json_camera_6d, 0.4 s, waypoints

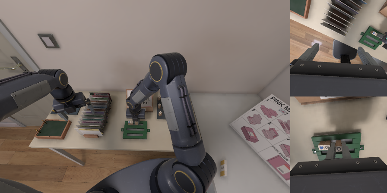R -57 166 810, 0 65 76, 100 2 -2, 16. L -314 86 583, 0 65 76, 94 -25 22, 110. Base. Camera 776, 0 -65 -76
{"right": {"position": [-0.057, 0.166, 0.810], "rotation": [0.031, -0.761, 0.648, 1.000, 0.023, -0.021], "gripper": 0.016}, "left": {"position": [-0.314, 0.086, 0.583], "rotation": [-0.335, -0.718, 0.610, 0.942, -0.255, 0.218], "gripper": 0.110}, "base": [0.000, 0.000, 0.000]}

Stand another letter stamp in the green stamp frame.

{"right": {"position": [-0.057, 0.172, 0.816], "rotation": [0.022, -0.762, 0.647, 1.000, 0.016, -0.015], "gripper": 0.000}, "left": {"position": [-0.314, 0.086, 0.583], "rotation": [-0.335, -0.718, 0.610, 0.942, -0.255, 0.218], "gripper": 0.110}, "base": [0.000, 0.000, 0.000]}
